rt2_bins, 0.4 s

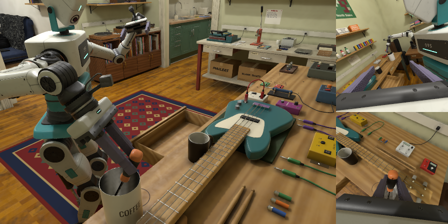R 374 -721 326, 56 -19 -81, -31 -95 1, 32. L 389 109 501, -14 -97 -21, -95 19 -24, 128. Camera 403 -1170 696, 11 88 -46, 99 -13 -1

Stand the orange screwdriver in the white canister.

0 122 130 99 128 128 128 255 128 128 128 128 128 128 0
